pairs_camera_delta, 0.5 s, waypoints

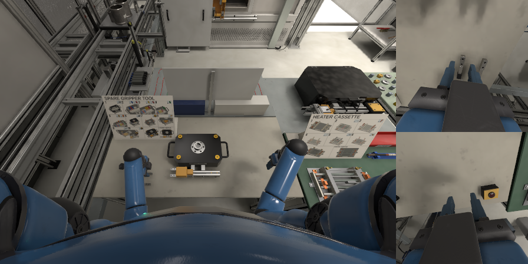R 399 183 799, 0 53 85, 100 0 0, 40. L -292 228 867, 0 53 85, -1 85 -53, 35. Base. Head 0 58. Camera 906, 0 -53 -85

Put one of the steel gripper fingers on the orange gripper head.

R: position x=+0 y=+0 z=+0 | L: position x=+1 y=+19 z=+30 rotation rx=+0.1 ry=-0.4 rz=-0.3 | base forward=+0 left=+0 turn_left=+0.0 | head pan=+0.1 tilt=+0.1
